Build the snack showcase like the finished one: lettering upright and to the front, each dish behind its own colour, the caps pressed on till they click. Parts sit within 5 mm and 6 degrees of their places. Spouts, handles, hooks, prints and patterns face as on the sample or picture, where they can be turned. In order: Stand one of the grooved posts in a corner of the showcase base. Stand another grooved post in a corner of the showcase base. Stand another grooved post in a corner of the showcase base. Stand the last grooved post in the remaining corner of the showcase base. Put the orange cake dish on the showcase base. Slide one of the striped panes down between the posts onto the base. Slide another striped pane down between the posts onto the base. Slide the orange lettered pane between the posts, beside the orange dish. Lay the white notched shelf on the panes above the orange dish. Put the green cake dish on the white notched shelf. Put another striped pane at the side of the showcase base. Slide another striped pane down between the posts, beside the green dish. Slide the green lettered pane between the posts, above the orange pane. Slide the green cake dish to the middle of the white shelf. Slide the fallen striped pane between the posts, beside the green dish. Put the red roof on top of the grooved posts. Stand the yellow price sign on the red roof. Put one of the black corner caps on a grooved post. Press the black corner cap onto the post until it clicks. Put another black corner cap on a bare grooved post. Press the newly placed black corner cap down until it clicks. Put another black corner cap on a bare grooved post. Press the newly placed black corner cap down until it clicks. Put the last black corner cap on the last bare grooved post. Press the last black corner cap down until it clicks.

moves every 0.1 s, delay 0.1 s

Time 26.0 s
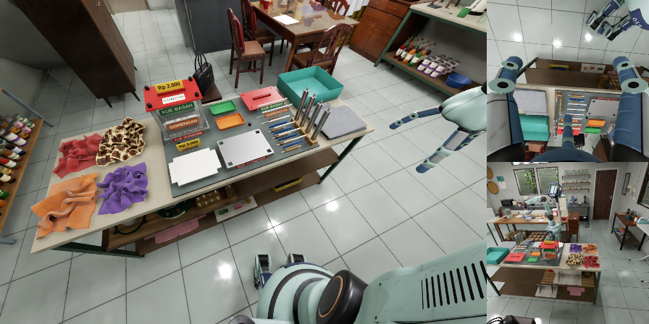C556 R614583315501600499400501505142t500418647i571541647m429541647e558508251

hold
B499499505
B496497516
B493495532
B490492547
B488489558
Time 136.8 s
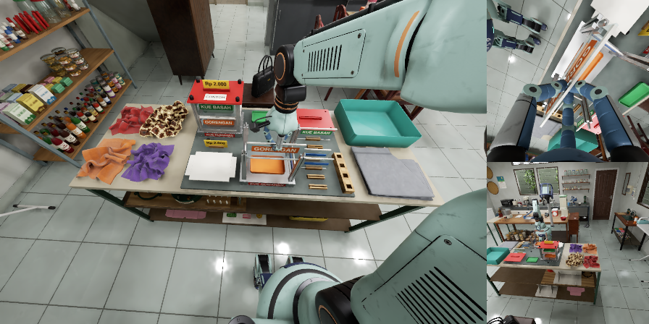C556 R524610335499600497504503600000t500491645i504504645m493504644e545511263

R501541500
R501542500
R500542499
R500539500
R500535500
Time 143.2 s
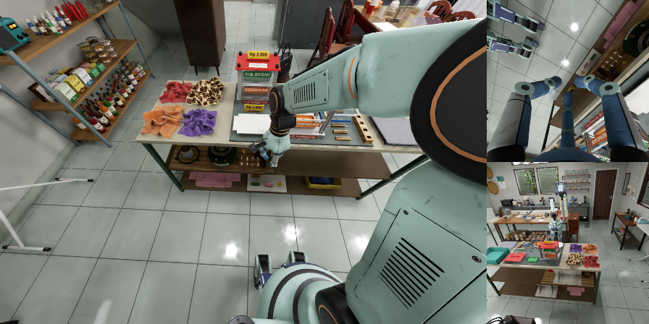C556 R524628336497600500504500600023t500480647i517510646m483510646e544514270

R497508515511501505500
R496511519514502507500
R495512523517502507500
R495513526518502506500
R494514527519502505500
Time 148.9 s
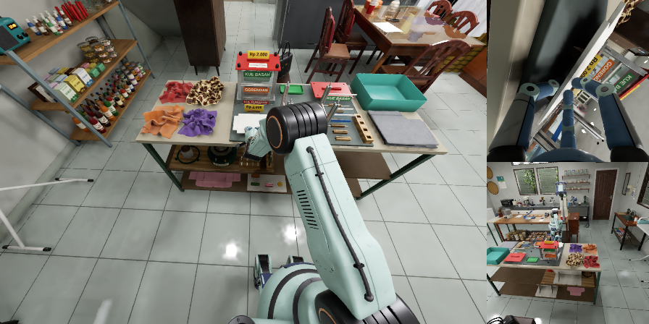C556 R511665411504542591502409542012t500484647i511507647m489507647e525565314

Ri495497499m505496499
Ri495496499m505496499
Ri495496499m505495499
Ri495496499
Rt500515493i484489488m517489488
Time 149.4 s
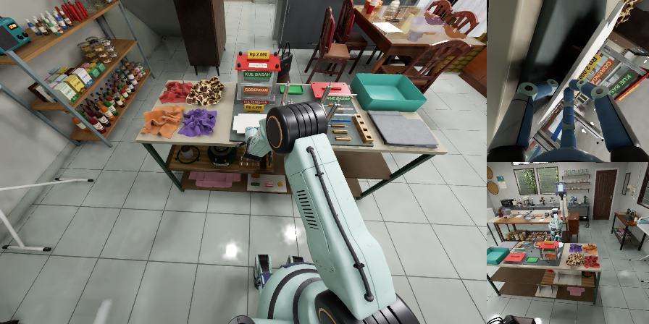C556 R511665411504541591502409541007t500483647i507506648m493506648e525565314

Rt500527484i470481472m531481471
Rt500536474i463476456m538476455
Ri464477458
Rm537476457
Ri464477459
R500501500500500501500
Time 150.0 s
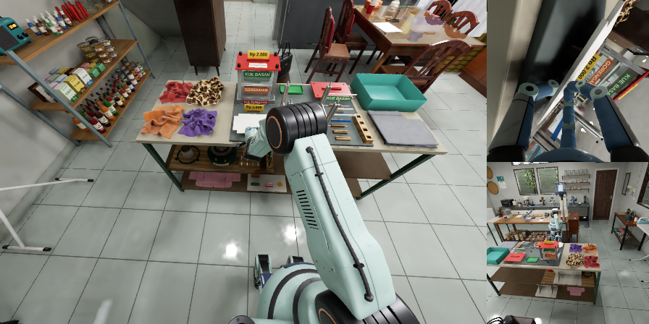C556 R511665411504540591502409540003t500485647i505505646m495505646e525565314

R500501499501500500500
R501501499502500500500
R500500499504500500500
R500499499505500499500
R500500499504500499500
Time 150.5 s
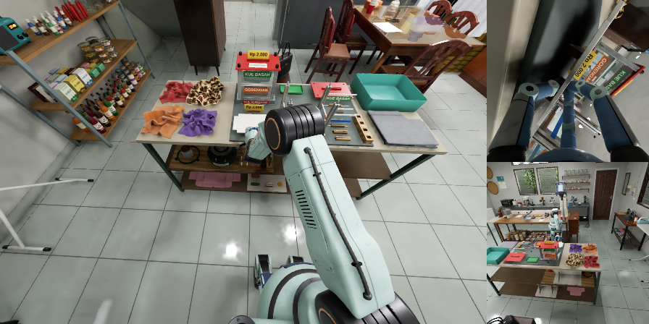C556 R511664410504532595501405532002t500487645i504505646m495505646e525567315

R500501499503500500500t500533476
R500501499502500500500
hold
hold
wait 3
R500499500503500500500
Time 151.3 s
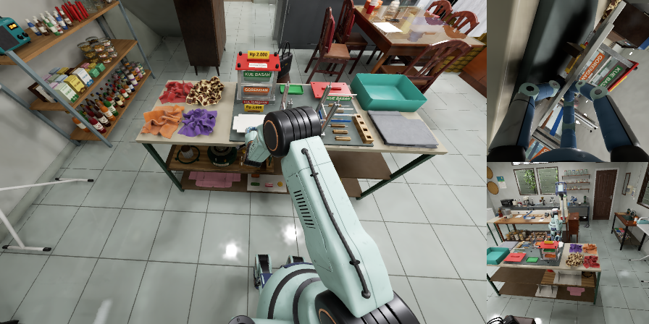C556 R511663410504529596501404529001t500487645i504505646m495505646e524569315

R500496500508500500500
R500492499513500499500
R500489498516500499500
R500487498517500499500t500530478
R500487498518500499500
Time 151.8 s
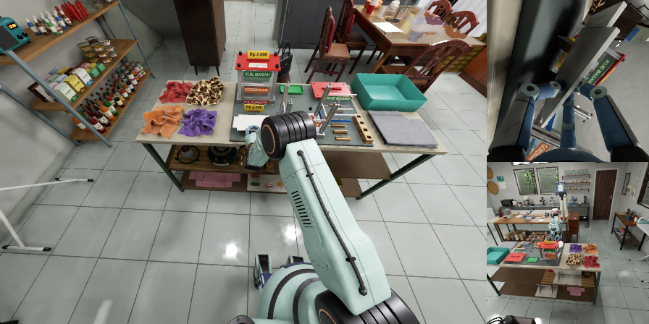C556 R511659410505508600500400508000t500490644i504505646m495505646e523576317

R500488498517500499500
R500488499515500499500t500528480
R500485500509500500500
R500479500504500500500
R500473500
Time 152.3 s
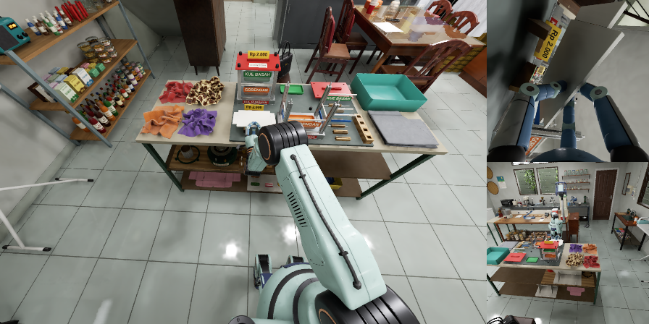C556 R511651409505485599499401485000t500491643i504505646m495505646e523579317

R500468500
R500460500
R502451500500500500500
R506447500499500500500
R511447499
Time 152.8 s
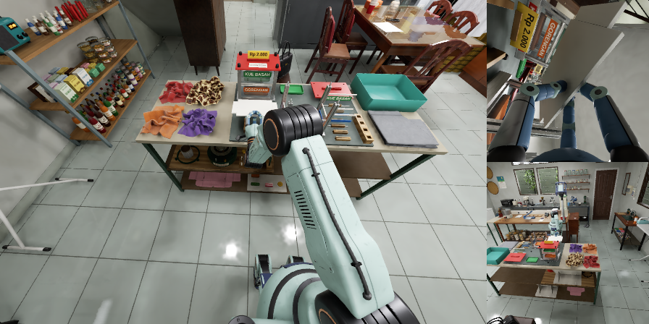C556 R512627409504486599499401486000t500491643i504505646m495505646e526559311

R518449498499500500500
R524452498
R531458497499501501500
R536462496499501501500
R541467495499500500500
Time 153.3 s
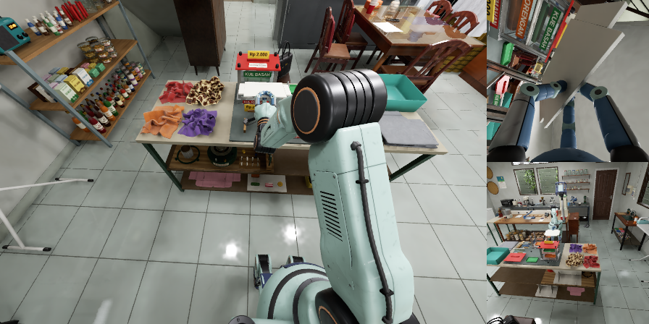C556 R524604407505489599500401489000t500491643i504505646m495505646e537537299

R545473495
R545478495499500500500
R540483496
R530491496
R520499497500500500500
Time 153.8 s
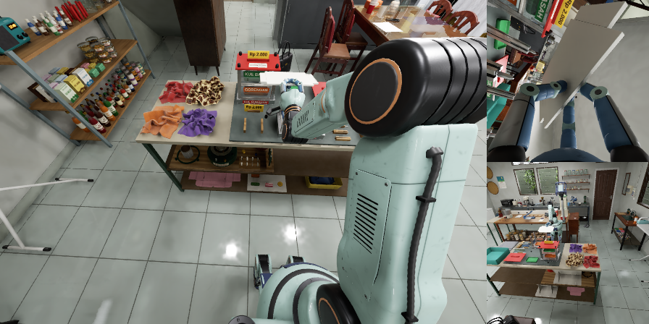C556 R547592405505491599500400491000t500491643i504505646m495505646e548528292

R512503499
R507505500500501500500
R502505500
R500503500500500500500
hold
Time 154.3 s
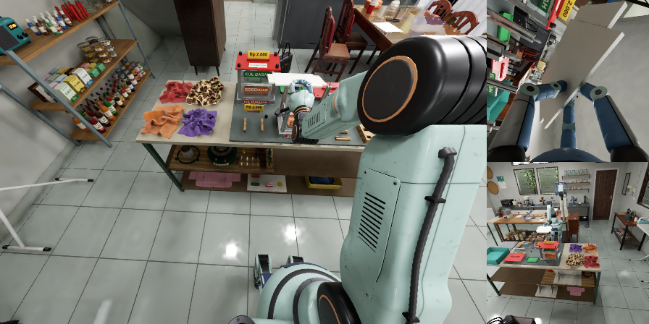C556 R551594404505492600500400492000t500491643i504505646m495505646e550529292

hold
hold
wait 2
R507501501500500500500
R515502503
R527504505499500500500
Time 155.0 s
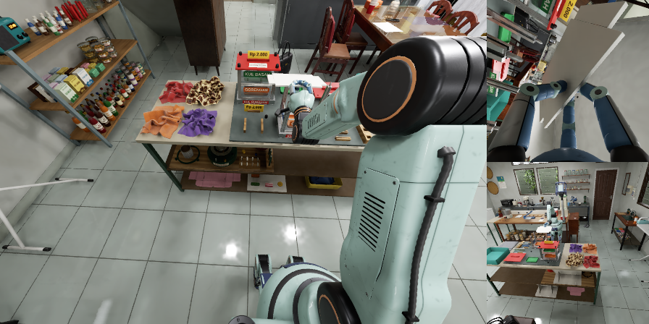C556 R553595405505493600500400493000t500491643i504505646m495505646e552529293

R536506507
R541508508498500500500
R541512508
R533519506499500499500
R521523504499500499500
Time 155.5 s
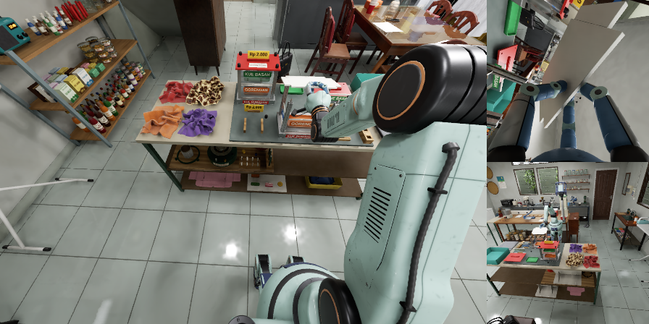C556 R573600409505496600499400496000t500491643i504505646m495505646e561534297

R509523501
R503521500
R501518500
R500517500
R500517499
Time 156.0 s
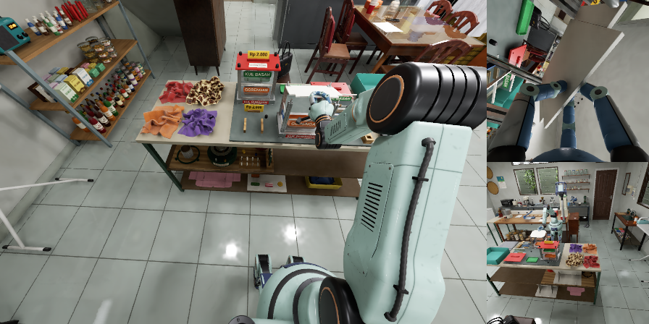C556 R577612410505497600499400497000t500491643i504505646m495505646e564542303

R500516499
R500514500
R500512500
hold
R500501500
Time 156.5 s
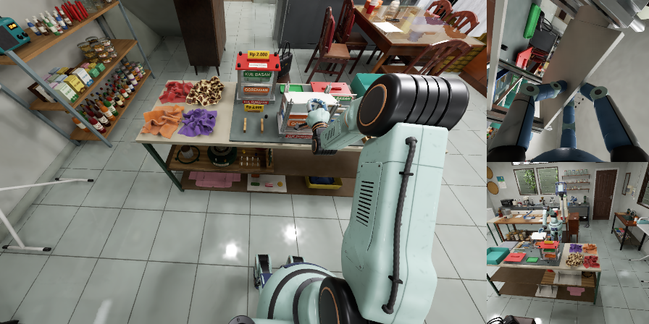C556 R577620409505497600499400497000t500491643i504505646m495505646e565546306

hold
hold
R500506499
R500513499
R500520500
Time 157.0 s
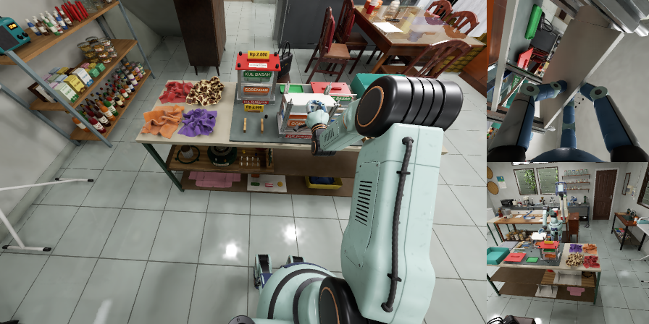C556 R577623409505497600499400497000t500491643i504505646m495505646e565549307

R500523500
R500521500
R500515500
R499511499
R499509499
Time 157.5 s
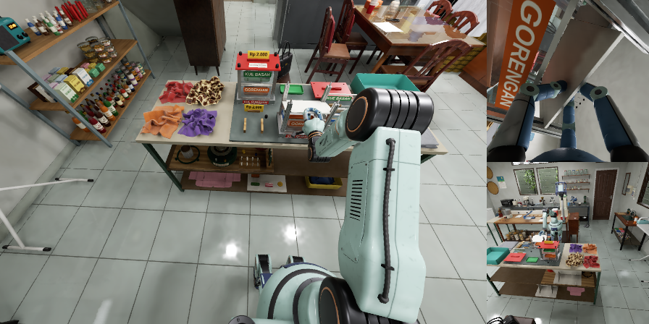C556 R577633409505497600499400497000t500491643i504505646m495505646e566556312

R500505500
hold
hold
hold
R500501498t500526483i467478464m534478463
R500502496t500514493i481486483m520486482
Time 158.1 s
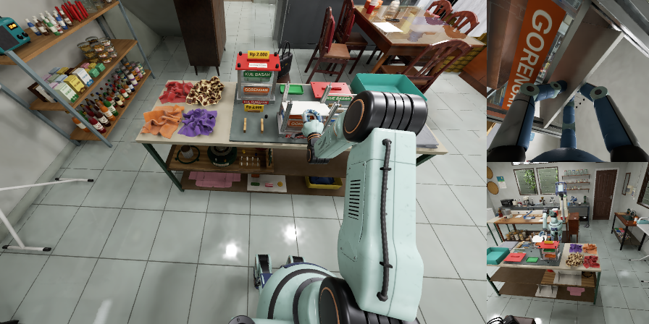C556 R577634409505497600499400497000t500491643i504505646m495505646e566558312

R500502495t500500501i501498497m500498496
R500502494t500494503i509502501m492502500
R500502494t500494503
R500502495t500496502i508502501m493502501
R500502495i503501501
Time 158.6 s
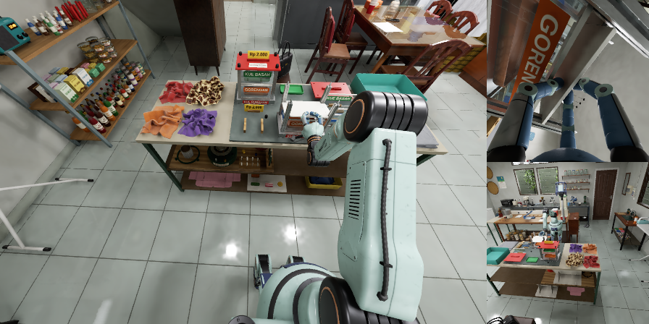C556 R577635406505497600499400497014t500483647i513507646m488507646e566558312

R499503495
R499504495m500500501
R500504495t500501500
R500505496t500501500
R500507497
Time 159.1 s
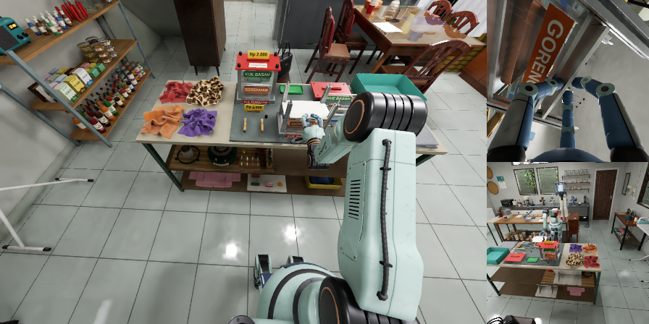C556 R577638404505497600499400497016t500484647i514508647m487508647e567559313

R500507498
R500507499
R500506499t500501499m500500499
R500506497
R500506492
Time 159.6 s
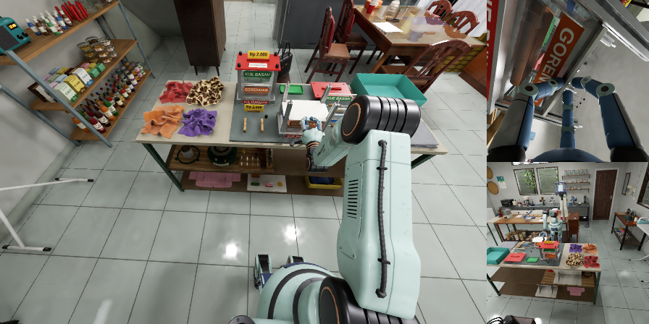C556 R577641403505497600499400497015t500484647i514508647m487508646e567562314

R499506488
R499506492
R500504500
R501502505
R500502507
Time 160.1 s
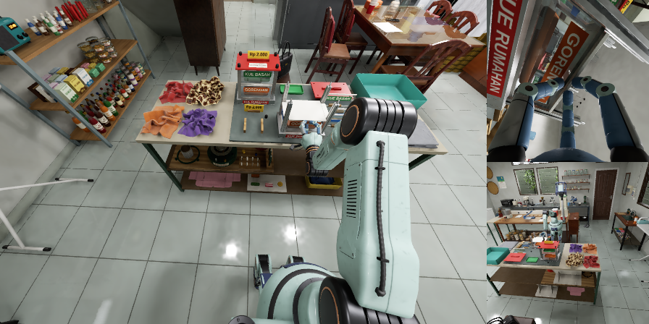C556 R577643400505497600499400497015t500485646i514508647m487508646e568563315

hold
R500500502
hold
hold
R500499493t500494500i505503499m494503500
R499499485t500492500i508505499m493504500
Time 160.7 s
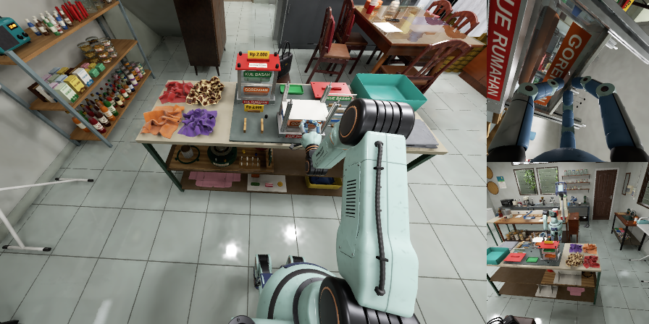C556 R577644401505497600499400497017t500484646i514508647m486508646e568563315

R498499481499500500500i506504499
R497498483498500500500t500497500i503502500
R496496487493500501500
R495495492488500502500i500500501
R491491494485500502500
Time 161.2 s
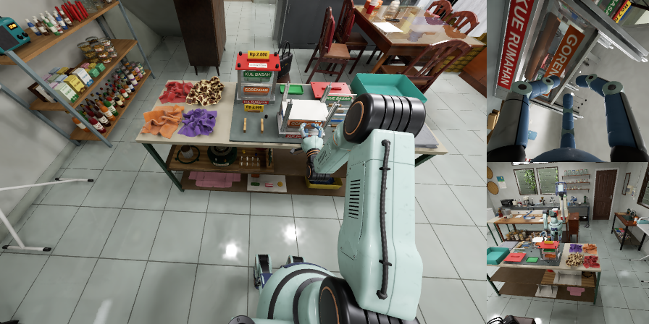C556 R575643393505504600500400504030t500477646i520512646m480512646e566555311

R487487496483500501500
R484485498483499501500
R482483500482499502500
R481481502481499502500
R481480503481499501500
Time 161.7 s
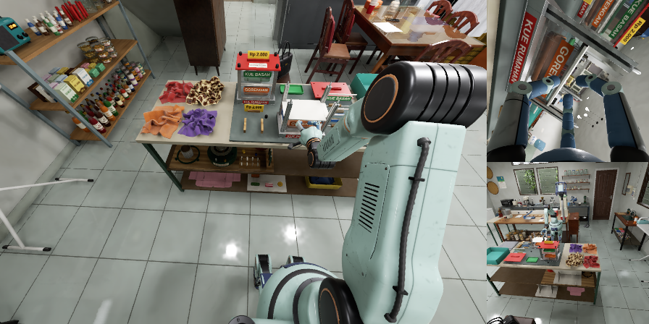C556 R567636391503535594502406535030t500477646i520512647m480512646e559534296

R480479504482499501500
R479479505481500502500
R479480505481500502500
R478480505481499502500
R478480506481499501500
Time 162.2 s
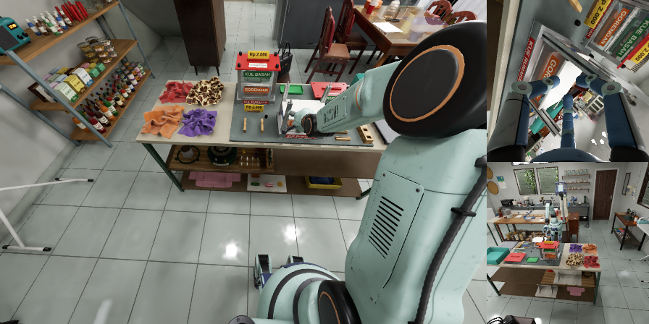C556 R556626393501565576504424565030t500477646i520512647m480512646e552523285

R479481506481500501500
R478481507481500502500
R478481507481500502500
R479481507481501501500
R479481507481501501500
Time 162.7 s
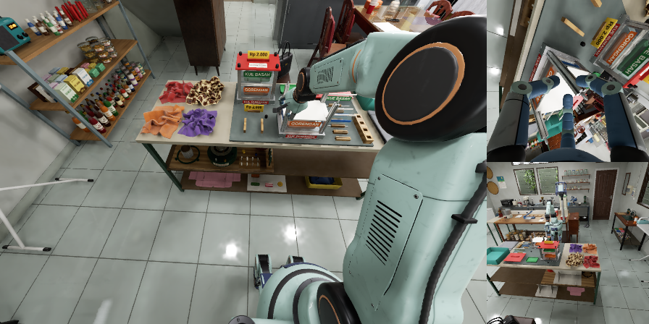C556 R545615396500587550505450587030t500477646i520512647m480512646e548525288

R479481507481500501500
R479481507482500501500
R480483507484500501500
R482484507485500501500
R486487506489500501500
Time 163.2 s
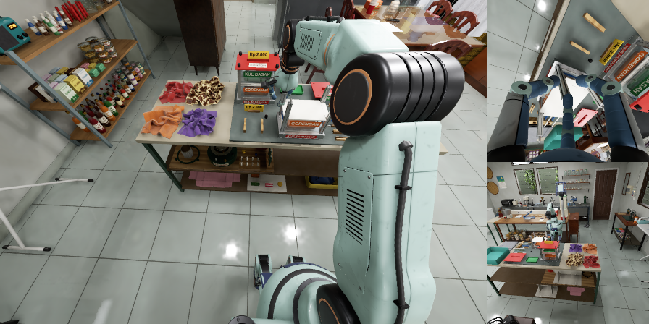C556 R534605399499598519507481598030t500477646i520512647m480512646e544541303

R490491504494500500500
R496496501497500500500
hold
hold
hold
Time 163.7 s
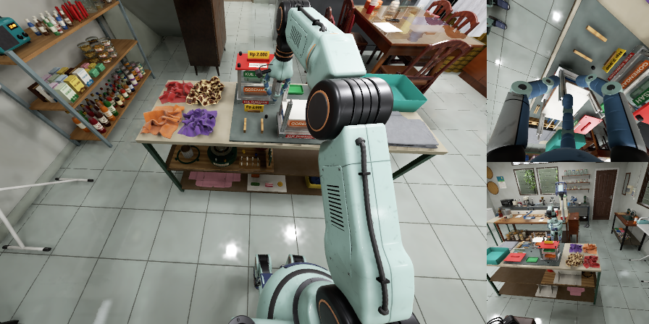C556 R530602400499599510507490599030t500477646i520512647m480512646e542548308

B501499500
B505497500
B512494500
B520489500
B528484499
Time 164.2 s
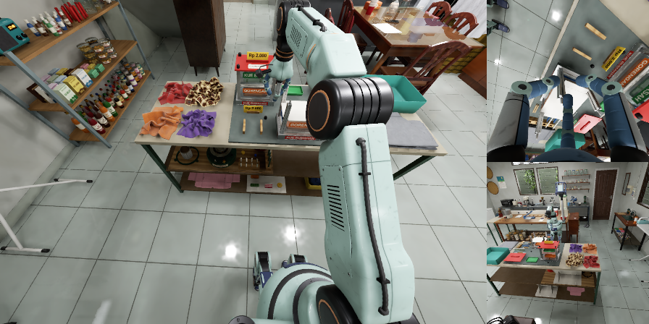C556 R531601400499599510507490599030t500477646i520512647m480512646e543548309

R501501502 B535480499
B542476499
B547473500
B552470500
B556468499
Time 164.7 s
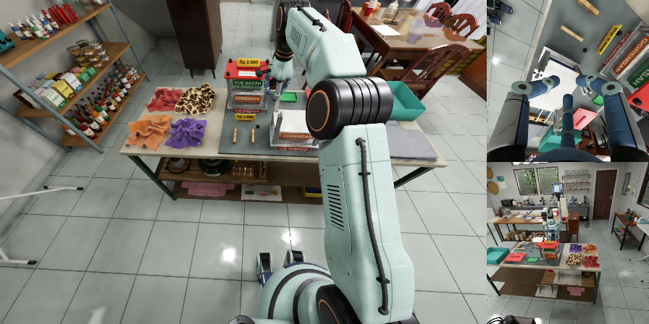C556 R530602400499599510507490599030t500477646i520512647m480512646e542548309

B559467499
B559467499
B560466499
B557467499
B555468499
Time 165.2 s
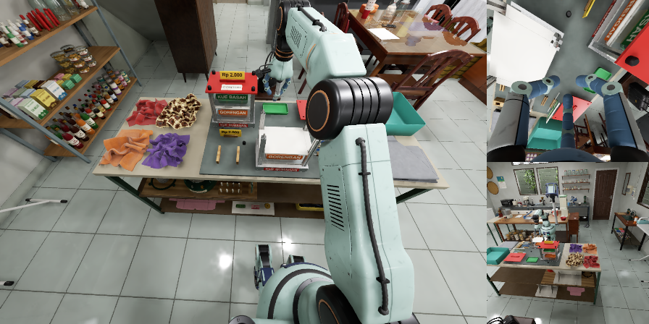C556 R530602400499599510507490599030t500477646i520512647m480512646e542548308

B551471499
B548473500
B542476500
B536479500
B529484499
